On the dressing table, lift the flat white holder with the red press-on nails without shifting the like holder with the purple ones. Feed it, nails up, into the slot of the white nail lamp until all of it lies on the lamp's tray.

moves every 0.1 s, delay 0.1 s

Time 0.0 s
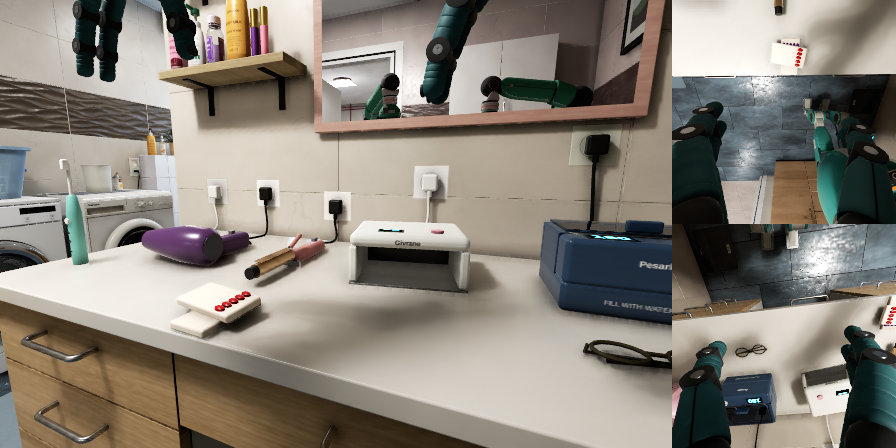C509 R538483305500600501410500544126t500425646i512574647m488574647e595438258 L451471338500600499590500456126t500575645i512426647m488426647e394436297

hold
L501505502
L503512505501501500500
L506522508502501499500
L509531512503502498500
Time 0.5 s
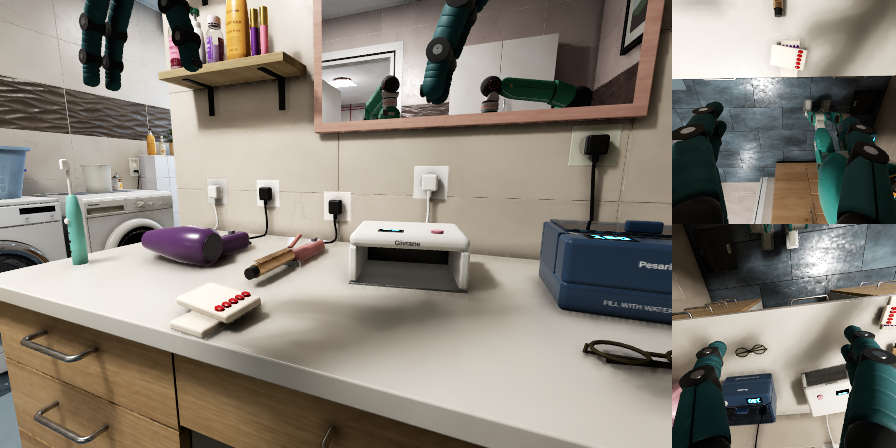C509 R538483305500600501410500544126t500425646i512574647m488574647e595438258 L452476340500600501590500456126t500575645i512426647m488426647e394437298

L510539515504502498500
L511544516504502498500
L510546515504503498500
L509547514505503497500
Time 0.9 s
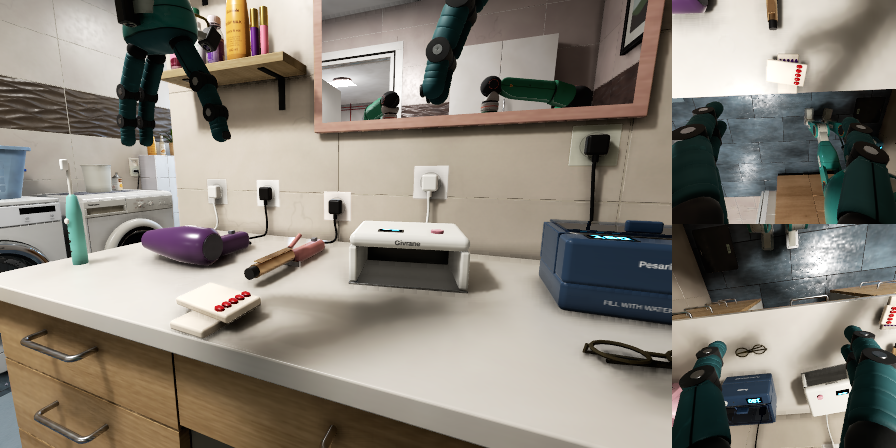C509 R538483305500600501410500544126t500425646i512574647m488574647e595438258 L456492346502600505588500453126t500575645i512426647m488426647e394439299

L509548512505502497500
L508548510504502497500
L506549509504503497500
L504549507505503497500
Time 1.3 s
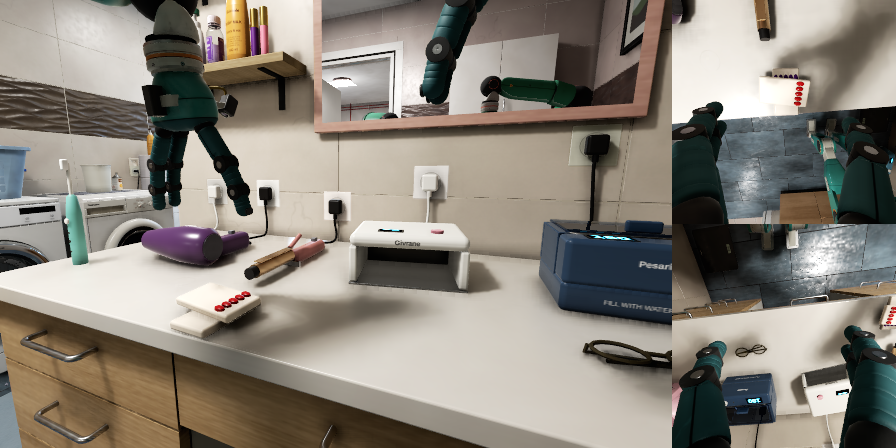C509 R538483305500600501410500544126t500425646i512574647m488574647e595438258 L459513351506599511587500450126t500575645i512426647m488426647e396442302

L503544505504502498500
L502537503503501498500
L501529502502501498500e504504505
L501522500e504501504
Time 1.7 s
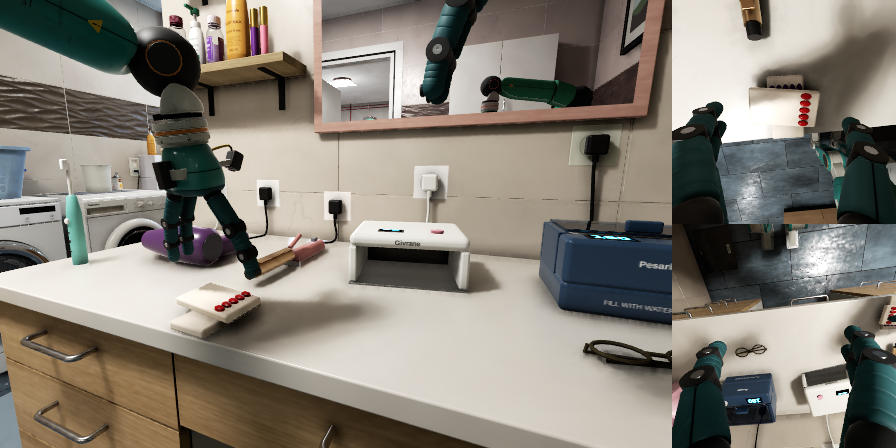C509 R538483305500600501410500544126t500425646i512574647m488574647e595438258 L461531353510598516585500448126t500575645i512426647m488426647e397446305

L501513500
L500506500501500500500
hold
hold
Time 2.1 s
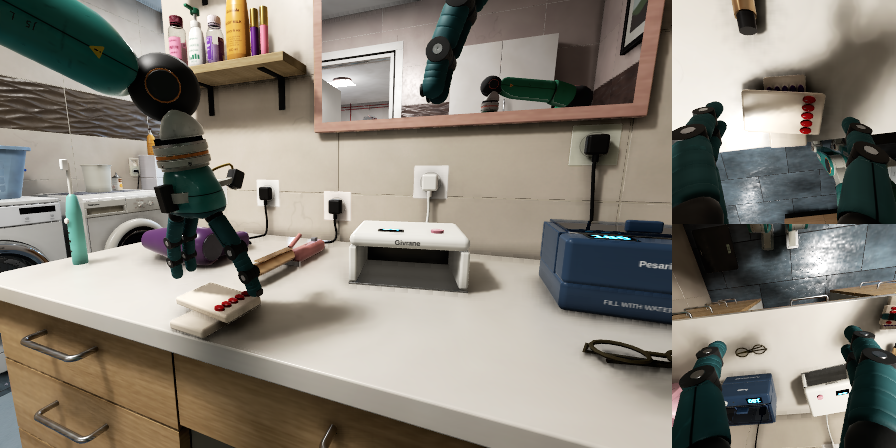C509 R538483305500600501410500544126t500425646i512574647m488574647e595438258 L461536353510598517585500447126t500575645i512426647m488426647e399447307

hold
L498506499499500500500t500495500i500505500m500505500
L496512498
L496516498499500500500t500495500i500505500m500505500
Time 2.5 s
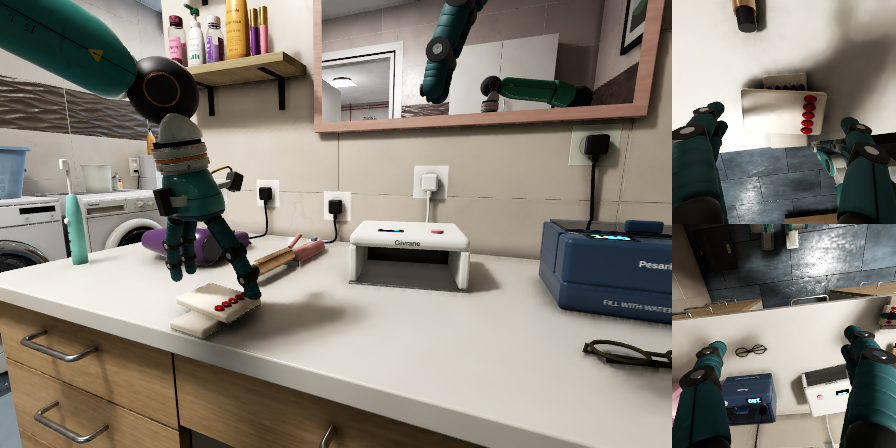C509 R538483305500600501410500544126t500425646i512574647m488574647e595438258 L460537353510598516585500447126t500572646i512429647m488429647e399447307

L499516499t500496500i500504500m500504500
L500512500t500496500i500505500m500505500
L500507500
L500503500t500497500i500504500m500504500
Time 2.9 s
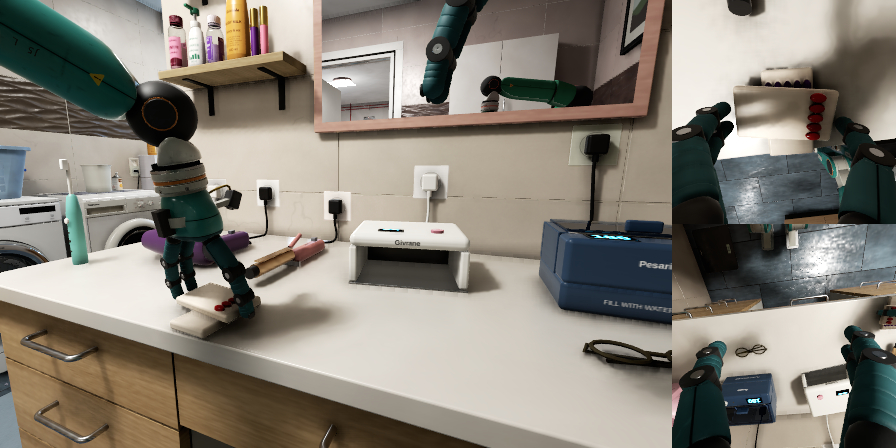C509 R538483305500600501410500544126t500425646i512574647m488574647e595438258 L460543353510598516585499447115t500567646i512435647m488435647e400448308

Li500504500m500504500
Lt500497500i500504500m500504500
Lt500497500i500504500m500504500
Lt500501500i500500499m500504500
Lt500496501i500503500m500503500
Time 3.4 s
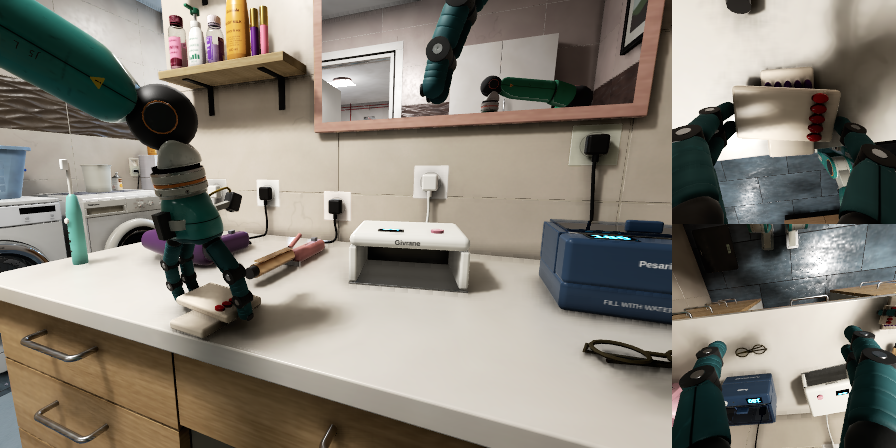C509 R538483305500600501410500544126t500425646i512574647m488574647e595438258 L460544353510598516585499447108t500564646i512439647m488439647e400449308

Lt500490502i500507501m500506501
Lt500484502i500510502m500509501
L500499500m500509502
L499491500t500484501i500512501m500512501
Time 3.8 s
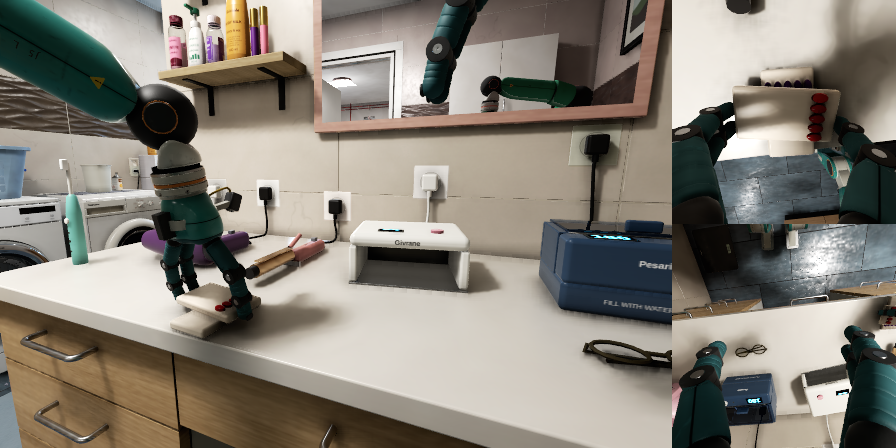C509 R538483305500600501410500544126t500425646i512574647m488574647e595438258 L460544353510598516585499447105t500563646i512440647m488440647e400449308

L501482500t500485501i500513501m500513501
L510476500500498500500
L522476500500497500500
L537484500500495500500e526488515
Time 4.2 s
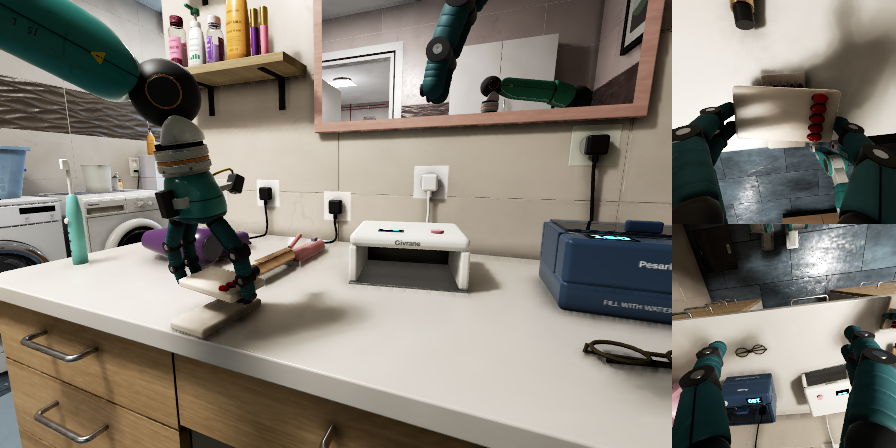C509 R538483305500600501410500544126t500425646i512574647m488574647e596438258 L462536353510598516586499449105t500563645i512441647m488441647e399447307

L548494501500493500500
L553499501500492500500
L553501500499491500500
L552501500499491500500
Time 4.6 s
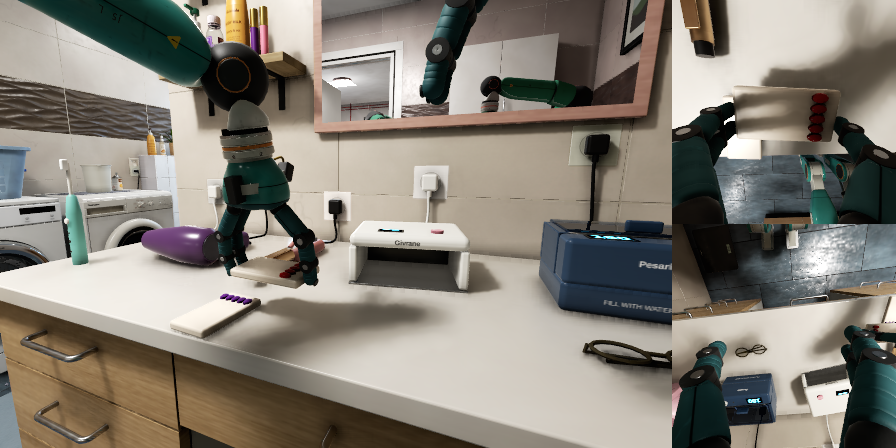C509 R538483305500600501410500544126t500425646i512574647m488574647e595438258 L482533353508598517591500458105t500563645i512441647m488441647e414444316

L553501501500492500500e551499516
L553503503500492500500e553501513
L552506505500492500500e552505510
L548509508500493499500e549508508
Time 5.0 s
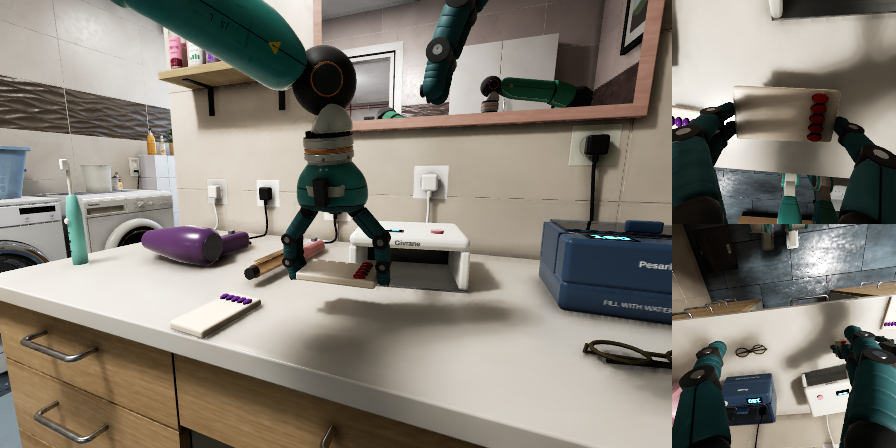C509 R538483305500600501410500544126t500425646i512574647m488574647e595438258 L505534355505598517595500470105t500563645i512441647m488441647e436444323

L544511509500494500500e546513504
L535507508501495500500
L524507506501496500500
L512503504
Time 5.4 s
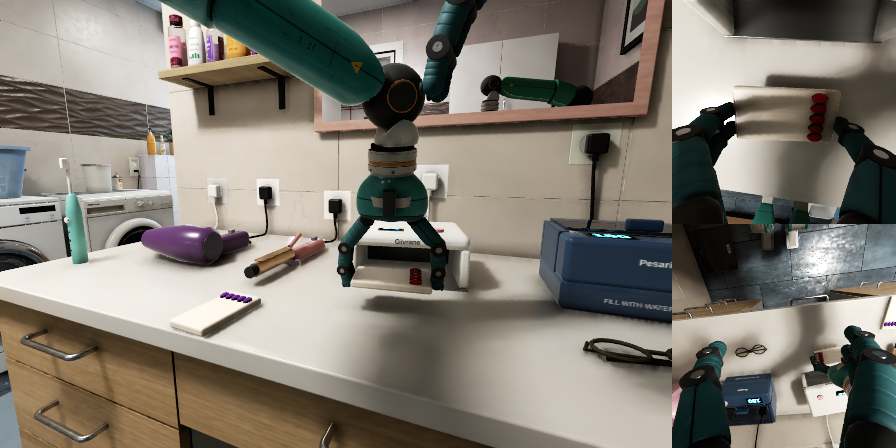C509 R538482305500600501410500544126t500425646i512574647m488574647e595438258 L522538358503598518598501478105t500563645i512441647m488441647e455448325

L503501501500500499500
hold
hold
hold
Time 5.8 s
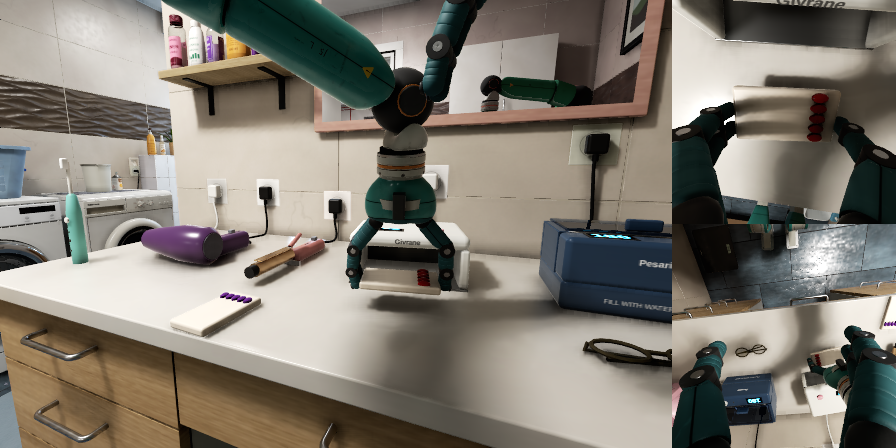C509 R538482305500600501410500544126t500425646i512574647m488574647e596438258 L524538359504598518598500479105t500563645i512441647m488441647e458449326

L501502507
L501505515
L502508522501500500500
L503509526
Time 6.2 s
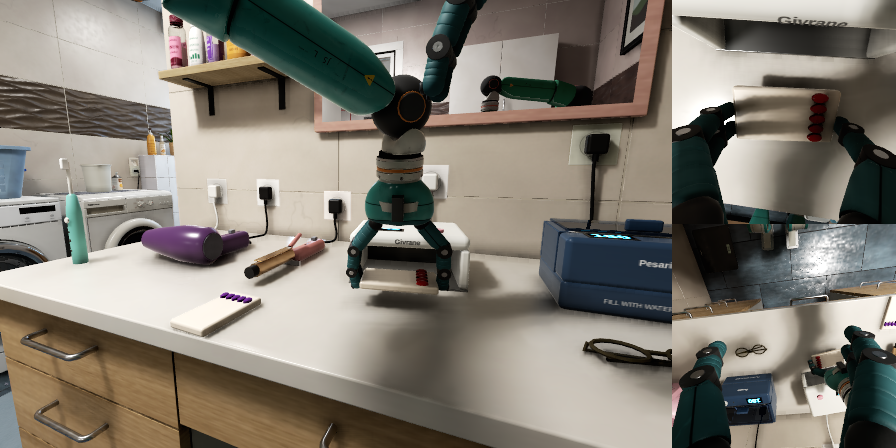C509 R538482305500600501410500544126t500425646i512574647m488574647e595438258 L524540363504598518598500479105t500563645i512441647m488441647e459451326

L503510526501500500500
L502511524
L502509518501500500500
L501508512
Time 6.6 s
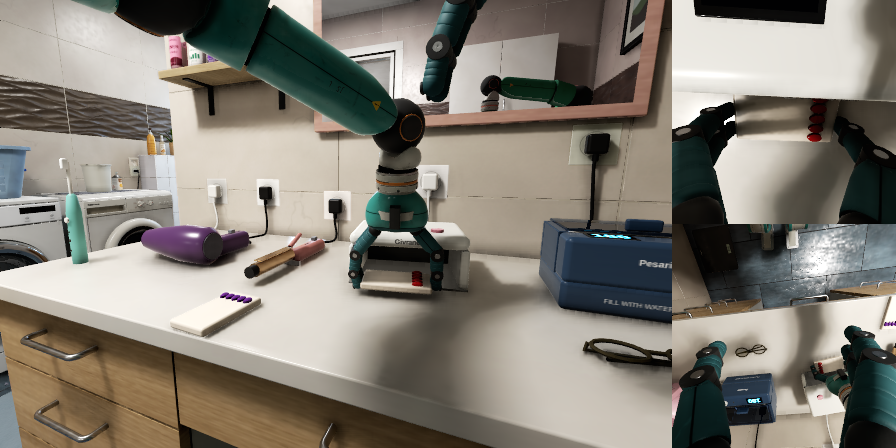C509 R538482305500600501410500544126t500425646i512574647m488574647e595438258 L525544374504598519598500479105t500563645i512441647m488441647e464458327

L501505505
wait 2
Lt500488502i500508501m500509501
Lt500496501i500503501m500503501
Lt500501500i500499500m500499500
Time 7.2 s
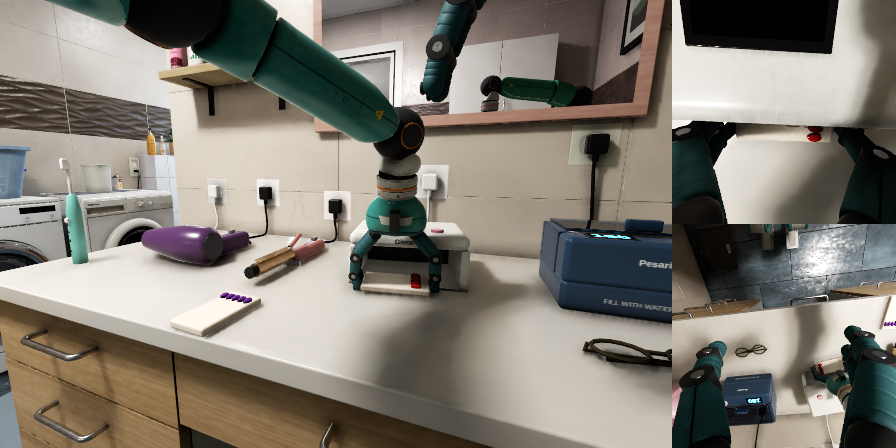C509 R538482305500600501410500544126t500425646i512574647m488574647e595438259 L526545376503598519598501479105t500563645i512441647m488441646e466461327

Lt500502500i500498500m500498500
Lt500503500i500497500m500497500
Lt500504500i500496500m500495500
Lt500510500i500488500m500486500
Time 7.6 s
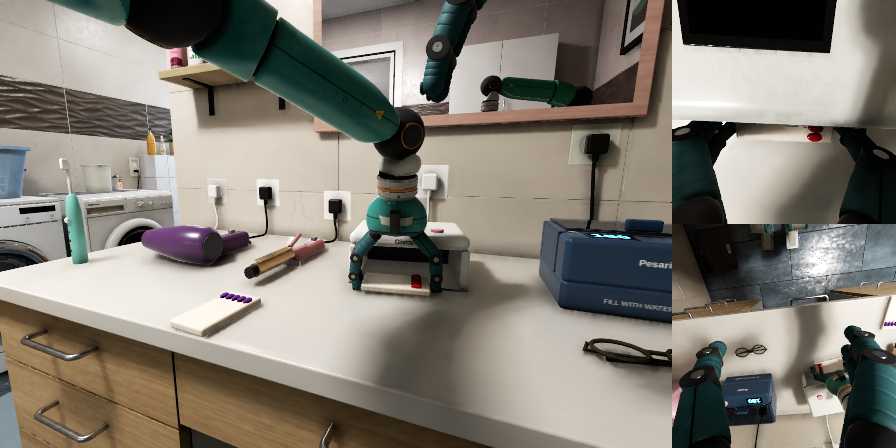C509 R538482305500600501410500544126t500425646i512574647m488574647e595438259 L526545376503598519598501479111t500566645i512438647m488438646e466461327

Li500489500
Lm500487499
Lt500501500m500497500
L500500499501500500500m500502500
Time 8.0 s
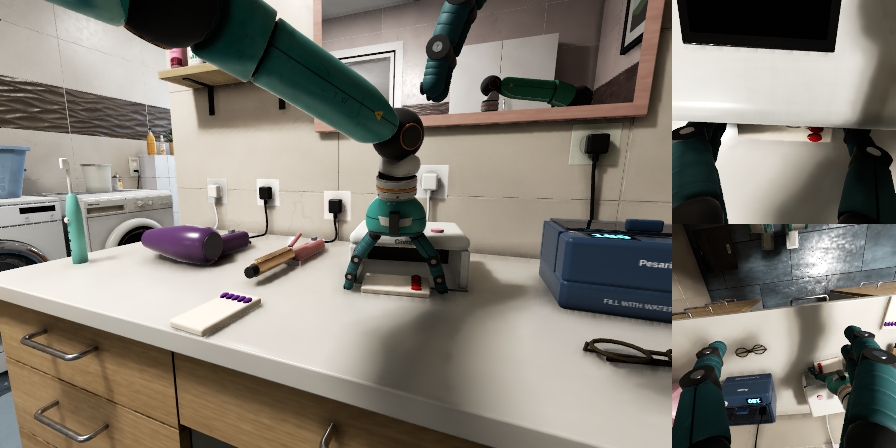C509 R538482305500600501410500544126t500425646i512574647m488574647e595438258 L525546376504598519598501479126t500576645i512426647m488422646e466461327

L498499492503500500500m500504501
L495498484506500500500
L488497478510500500500
L480498477513500500500e482469496
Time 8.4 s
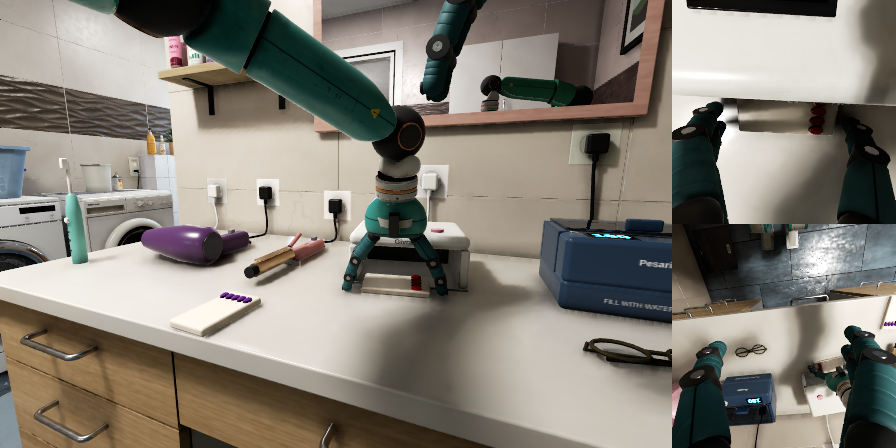C509 R538482305500600501410500544126t500425646i512574647m488574647e595438258 L524545373504597524598502479126t500575645i512426647m488425647e463457326

L470499486515501500500e479475497
L465500499515501500500e476483498
L467503507512500500500
L477499512510500500500e480502501
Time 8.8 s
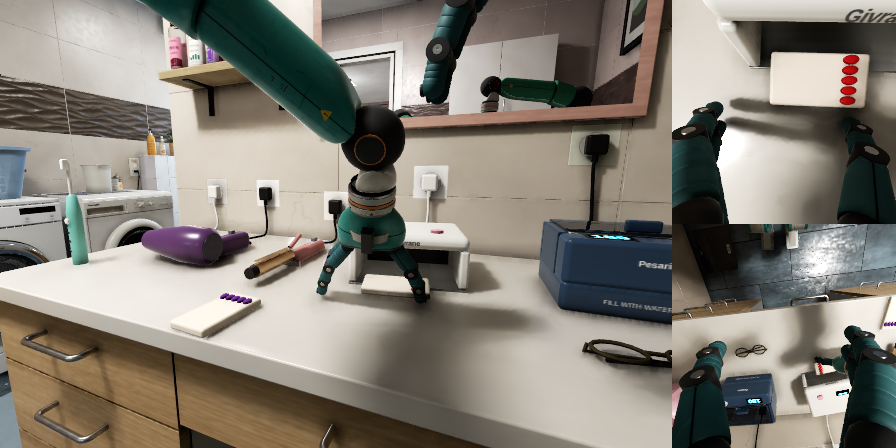C509 R538483305500600501410500544126t500425646i512574647m488574647e596438259 L511545368504589546597507479126t500575645i512426647m488426647e452446325

L488500514506500500500e487510503
L499500516e497507502
L503501517e504507502
L505496517
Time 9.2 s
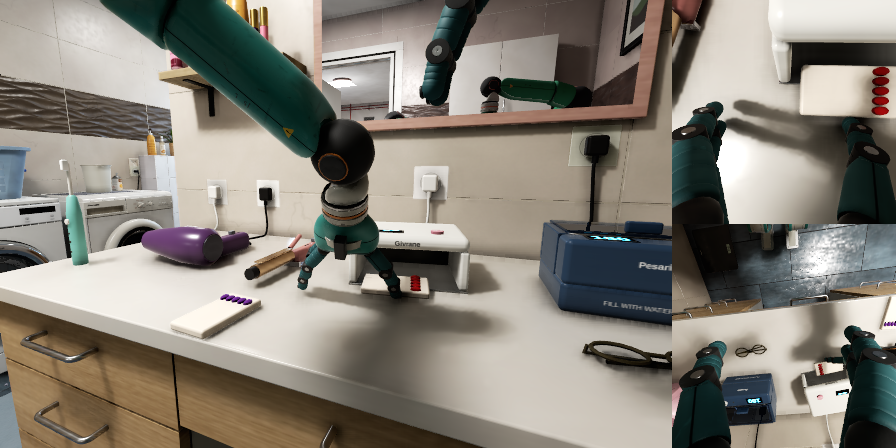C509 R538483305500600501410500544126t500425646i512574647m488574647e596438259 L507545374504585552597508479126t500575645i512426647m488426647e449450326

L504497516
L503500516
L504500516
L504500516
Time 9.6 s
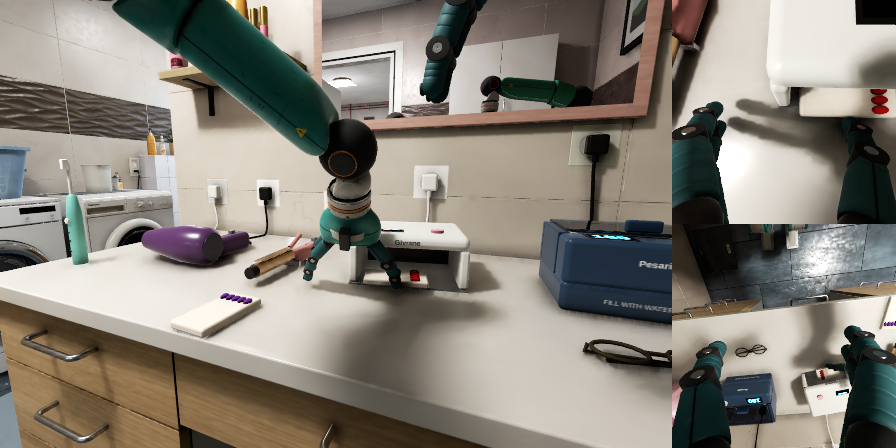C509 R538483305500600501410500544126t500425646i512574647m488574647e595438258 L508544381504585552598508479126t500575645i512426647m488426647e450451327

L504500515
L503500514
L502500508
hold
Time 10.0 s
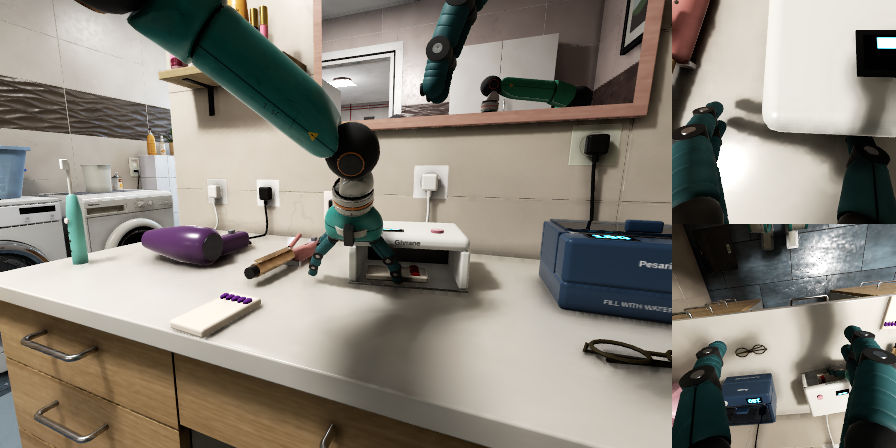C509 R538483305500600501410500544126t500425646i512574647m488574647e595438258 L510544387504585552597508479126t500575645i512426647m488426647e453454327

hold
hold
L497497491
L495493481
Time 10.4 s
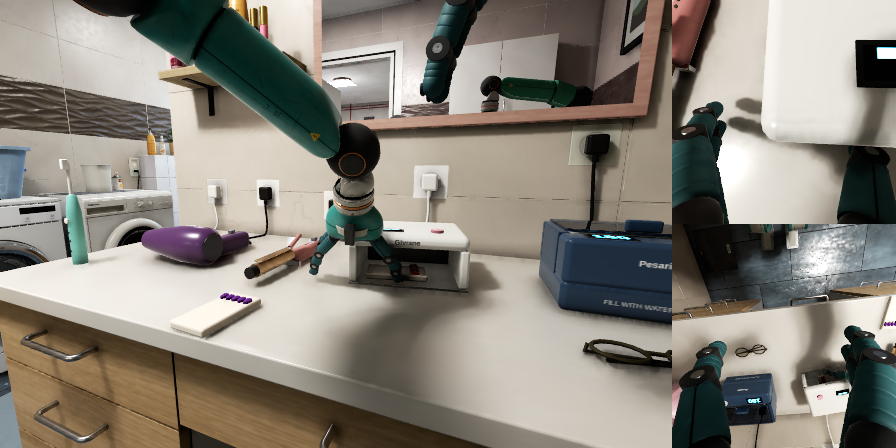C509 R538483305500600501410500544126t500425646i512574647m488574647e595438258 L510544387504585552597508479126t500575645i512426647m488426647e453454327

L493485470
L492477464e484474494
L492469463
L493466467
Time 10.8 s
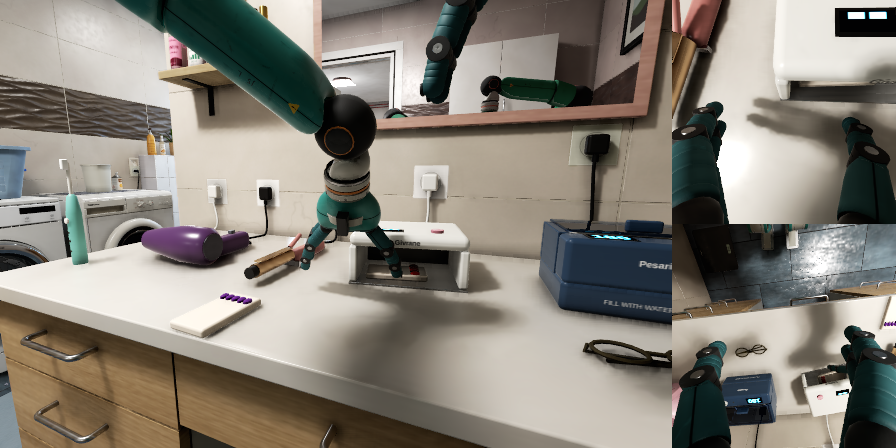C509 R538483305500600501410500544126t500425646i512574647m488574647e595438258 L507535372504585553597508479126t500575645i512426647m488426647e445443324

L494471475
L496479483
L498489491
hold
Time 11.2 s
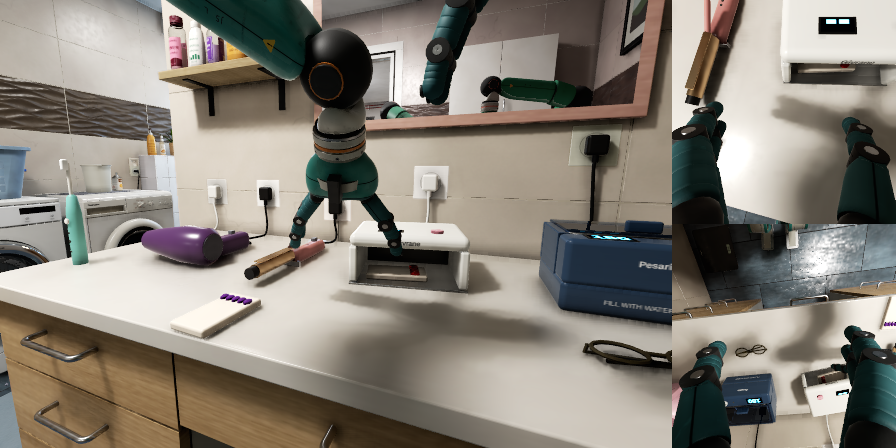C509 R538483305500600501410500544126t500425646i512574647m488574647e595438258 L505525364504585553598508479126t500575645i512426647m488426647e440437321

hold
hold
hold
hold
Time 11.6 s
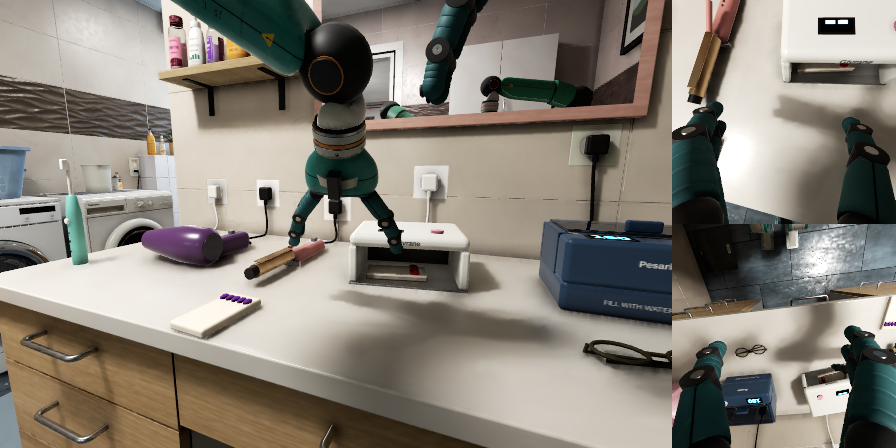C509 R538483305500600501410500544126t500425646i512574647m488574647e595438258 L505525364504585552598508479126t500575645i512426647m488426647e440437321

hold
hold
hold
hold
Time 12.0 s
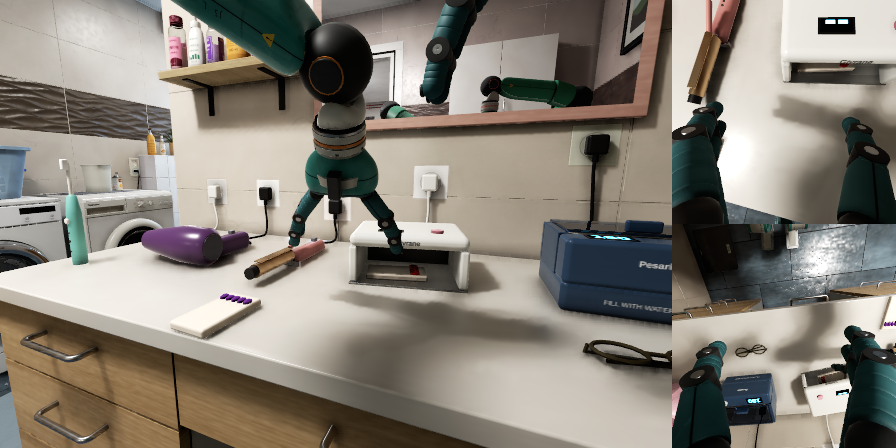C509 R538483305500600501410500544126t500425646i512574647m488574647e595438258 L505525364504585552598508479126t500575645i512426647m488426647e440437321

hold
hold
hold
hold
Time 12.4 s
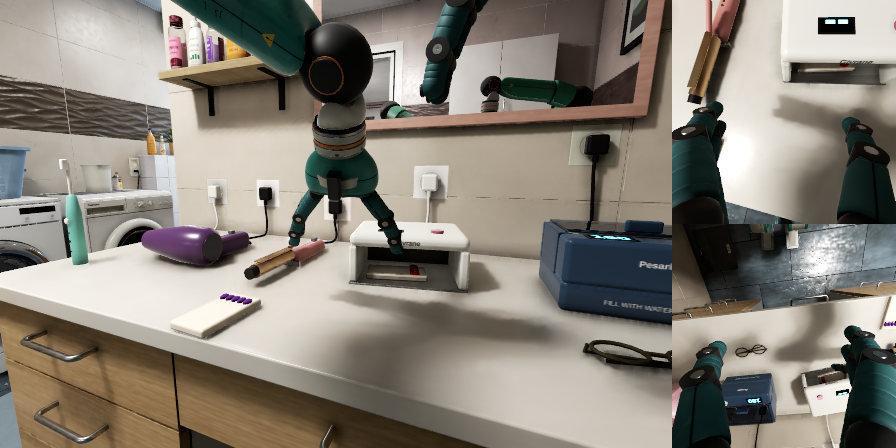C509 R538483305500600501410500544126t500425646i512574647m488574647e595438258 L505525364504585552598508479126t500575645i512426647m488426647e440437321

done
